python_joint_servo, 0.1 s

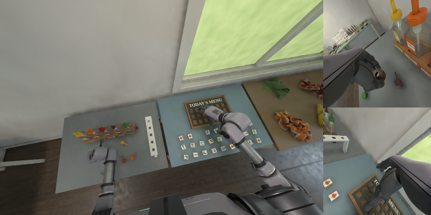R joints -27 42 131 35 -58 1, 350 -330 1092, 0 0 -100, 91 42 0, 96, tips 15 -12 123, 26 105 124, 5 106 125, -16 106 122, -40 102 103. L joints -15 11 84 -27 -72 102, 285 456 892, 0 0 -100, 0 -100 0, 30, tips 15 -23 124, 22 -67 126, 5 -68 125, -12 -43 56, -28 -40 51. Torso joints 702. Base. Camera 215 -11 1789, 35 -7 -93, -20 -98 0
right.servo_j([-0.478, 0.725, 2.290, 0.619, -1.017, 0.022])
right.gripper.move(0.096)
right.move_thumb(0.015, -0.012, 0.123)
right.move_index(0.026, 0.105, 0.124)
right.move_middle(0.005, 0.106, 0.125)
right.move_ring(-0.016, 0.106, 0.122)
right.move_little(-0.040, 0.102, 0.103)
left.servo_j([-0.264, 0.197, 1.461, -0.475, -1.265, 1.783])
left.gripper.move(0.030)
left.move_thumb(0.015, -0.023, 0.124)
left.move_index(0.022, -0.067, 0.126)
left.move_middle(0.005, -0.068, 0.125)
left.move_ring(-0.012, -0.043, 0.056)
left.move_little(-0.028, -0.040, 0.051)
torso.move(0.702)
base.move(0.000, 0.000, 0.000)

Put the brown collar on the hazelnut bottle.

right.servo_j([-0.477, 0.726, 2.290, 0.620, -1.018, 0.022])
left.servo_j([-0.247, 0.184, 1.473, -0.481, -1.299, 1.781])
left.gripper.move(0.015)
left.move_thumb(0.017, -0.039, 0.120)
left.move_index(0.021, -0.058, 0.123)
left.move_middle(0.005, -0.061, 0.123)
left.move_little(-0.027, -0.040, 0.051)
